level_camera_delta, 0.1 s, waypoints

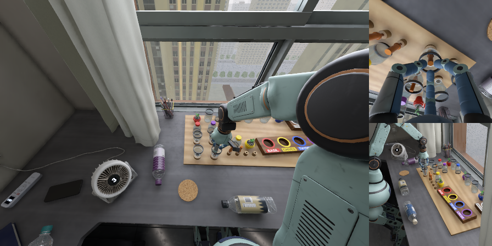R 175 574 341, 0 100 0, -100 0 2, 17, tips 0 -17 146, 15 8 146, -14 8 147. Base. Camera 691, 0 74 67, 100 0 0

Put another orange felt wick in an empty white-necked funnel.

R502491500500500499508t500496499i503502499m496503499 B500500500
